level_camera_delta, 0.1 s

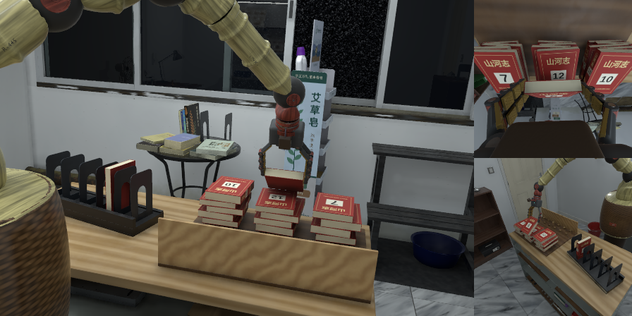R 160 392 1227, 7 92 39, -98 -1 20, 112. Base. Camera 588, 1 27 96, 100 -5 0

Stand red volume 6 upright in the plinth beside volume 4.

R503476515483500503490 B500500500
